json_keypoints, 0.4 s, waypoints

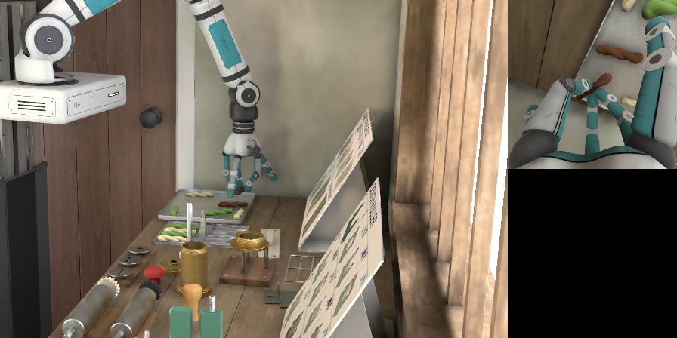R 460 305 863, 0 1 -100, -96 28 0, 10, tips 0 -14 147, 101 -33 138, 7 10 146, -8 11 147, -104 -34 137. Base. Camera 1112 -1691 1423, -29 93 -24, 95 30 2
{"arm": {"points": [459.7, 304.1, 983.4, 474.3, 300.6, 863.4, 445.0, 309.0, 863.4], "thumb": [0.0, -13.9, 146.6], "index": [101.3, -32.9, 137.9], "middle": [7.3, 10.3, 146.5], "ring": [-7.8, 10.7, 146.5], "little": [-103.7, -33.5, 137.0]}, "base": [0.0, 0.0, 0.000]}

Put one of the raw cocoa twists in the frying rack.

{"arm": {"points": [460.2, 304.3, 989.9, 469.5, 302.0, 869.8, 450.3, 307.5, 869.9], "thumb": [0.0, -9.0, 144.1], "index": [98.0, -31.8, 140.3], "middle": [6.0, 6.9, 144.7], "ring": [-5.9, 7.1, 144.3], "little": [-101.2, -32.4, 139.0]}}
